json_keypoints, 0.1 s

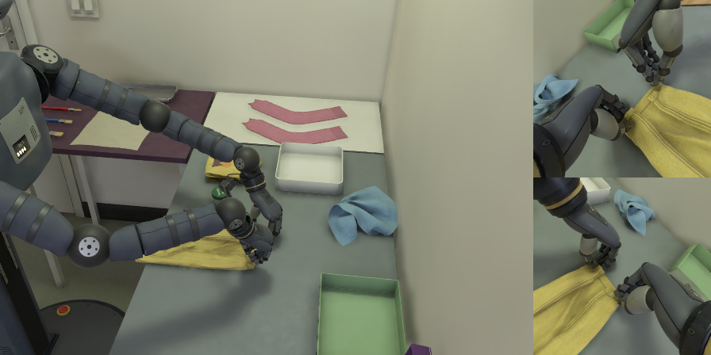R 657 5 57, -29 14 -95, 88 43 -21, 0, tips 14 44 122, 22 52 126, 3 50 125, -12 51 121, -27 53 109. L 672 102 22, -21 -14 -97, -89 44 13, 13, tips 15 -33 124, 21 -61 126, 3 -61 126, -13 -60 122, -28 -63 110. Base. Camera 804 -962 1042, -8 79 -60, 99 11 1
{"right": {"points": [691.5, -11.5, 171.0, 647.8, 1.2, 59.5, 665.4, 9.8, 55.4], "thumb": [13.7, 44.4, 122.1], "index": [22.3, 51.8, 126.1], "middle": [3.1, 49.7, 125.3], "ring": [-12.3, 50.8, 121.1], "little": [-27.1, 52.8, 108.7]}, "left": {"points": [696.6, 119.1, 138.4, 657.0, 109.7, 24.3, 686.7, 95.2, 20.1], "thumb": [14.9, -32.9, 124.4], "index": [21.2, -61.3, 126.3], "middle": [3.0, -61.3, 125.5], "ring": [-12.7, -60.5, 122.3], "little": [-28.2, -62.7, 109.6]}, "base": [0.0, 0.0, 0.000]}

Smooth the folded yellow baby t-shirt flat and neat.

{"right": {"thumb": [13.9, 45.6, 122.1], "index": [21.8, 50.0, 125.9], "middle": [3.1, 49.9, 125.4], "ring": [-12.3, 50.9, 121.1], "little": [-27.0, 52.8, 108.7]}, "left": {"points": [698.8, 119.4, 138.2, 655.7, 111.7, 24.6, 692.4, 93.8, 19.4], "thumb": [15.5, -28.6, 124.3], "index": [21.2, -64.3, 125.3], "middle": [4.0, -64.5, 124.9], "ring": [-12.2, -64.6, 121.3], "little": [-27.1, -66.7, 109.6]}}
